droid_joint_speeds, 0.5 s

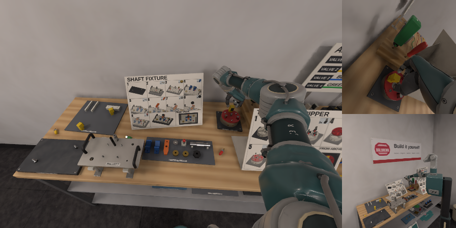R joints 81 50 -104 46 66 -90 118, 554 -566 107, -4 -1 -100, -46 -89 3, 20, tips 15 23 124, 15 71 126, 6 44 74, -10 41 65, -21 39 59. Torso joints 822. Base. Head -20 47. Camera 130 -33 663, 64 -23 -73, -34 -94 0

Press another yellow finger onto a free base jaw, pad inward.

[0.19, 0.06, -0.11, 0.11, 0.05, -0.10, -0.02, 0.79, 0.000, 0.000, 0.000, 0.000, 0.000, 0.000, 0.000, 0.000, 0.000, 0.000, 0.000, 0.000, 0.000, 0.000, 0.000, -0.002, 0.000, 0.000, 0.000, 0.00, 0.00]
